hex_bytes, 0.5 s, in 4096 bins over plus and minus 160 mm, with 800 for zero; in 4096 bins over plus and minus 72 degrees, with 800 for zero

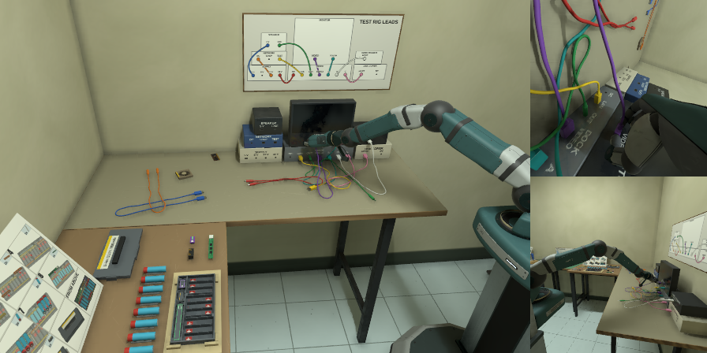R 232 713 1503, 0 43 90, -100 3 -2, 7, tips 18 31 106, 18 62 108, 7 45 63. Base. Camera 1633, 1 51 86, 100 -2 0

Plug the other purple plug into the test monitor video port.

7EC80D838800800800FFF80C8387EE80A7C77D7800800800800800800
